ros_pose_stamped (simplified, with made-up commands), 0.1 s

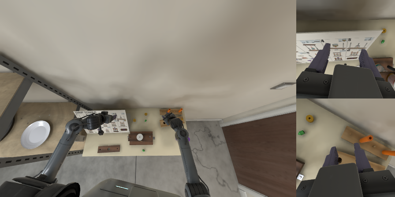R 467 -100 164, 45 27 -85, 74 -65 19, 40. L 348 331 294, 42 0 -91, 0 -100 0, 69. Base. Head 11 66. Camera 218 11 1038, 40 8 -91, 19 -98 0
right_pose: {position: {x: 0.4665, y: -0.1001, z: 0.1643}, orientation: {x: -0.866, y: -0.418, z: -0.273, w: 0.022}}
right_gripper: {position: 0.0395}
left_pose: {position: {x: 0.3480, y: 0.3314, z: 0.2942}, orientation: {x: 0.977, y: 0.001, z: 0.215, w: 0.001}}
left_gripper: {position: 0.0685}
base: {forward: 0.0000, left: 0.0000, turn_left: 0.000}
head: {pan: 0.193, tilt: 1.151}

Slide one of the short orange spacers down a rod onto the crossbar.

right_pose: {position: {x: 0.4855, y: -0.1271, z: 0.1498}, orientation: {x: -0.886, y: -0.351, z: -0.301, w: 0.045}}
left_pose: {position: {x: 0.3481, y: 0.3313, z: 0.2943}, orientation: {x: 0.977, y: 0.001, z: 0.215, w: 0.001}}
base: {forward: 0.0000, left: -0.0002, turn_left: 0.000}
head: {pan: 0.191, tilt: 1.150}
